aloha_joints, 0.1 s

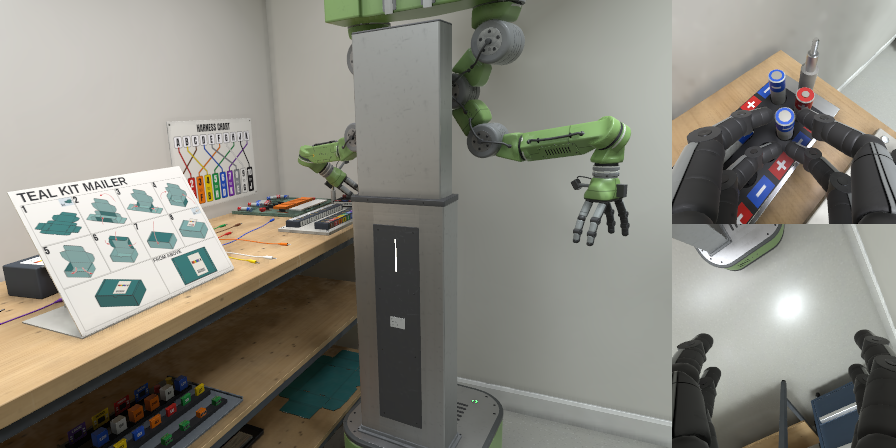R joints 98 -45 67 76 138 122 67, 39 -479 37, 0 0 -100, 89 -46 0, 126, tips 18 -74 147, 18 74 147, -18 74 147, -18 -74 147. L joints 74 -33 75 41 91 -128 23, 323 412 59, 59 -47 -66, -64 -76 -3, 22, tips 19 19 146, 18 -18 146, -18 -9 145, -18 9 146. Torso joints 814. Base. Camera -1335 -569 370, 82 54 -22, 54 -84 -5
[1.290, -0.573, 1.300, 0.722, 1.585, -2.229, 0.399, 0.17, 0.019, 0.019, 0.146, 0.018, -0.018, 0.146, -0.018, -0.009, 0.145, -0.018, 0.009, 0.146, 1.714, -0.785, 1.170, 1.333, 2.405, 2.131, 1.175, 1.00, 0.018, -0.074, 0.147, 0.018, 0.074, 0.147, -0.018, 0.074, 0.147, -0.018, -0.074, 0.147, 0.814, 0.000, 0.000, 0.000]

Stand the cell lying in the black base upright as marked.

[1.290, -0.574, 1.303, 0.722, 1.586, -2.231, 0.402, 0.18, 0.019, 0.020, 0.146, 0.018, -0.019, 0.146, -0.018, -0.018, 0.146, -0.018, 0.018, 0.146, 1.714, -0.785, 1.170, 1.333, 2.405, 2.131, 1.175, 1.00, 0.018, -0.074, 0.147, 0.018, 0.074, 0.147, -0.018, 0.074, 0.147, -0.018, -0.074, 0.147, 0.814, 0.000, 0.000, 0.001]
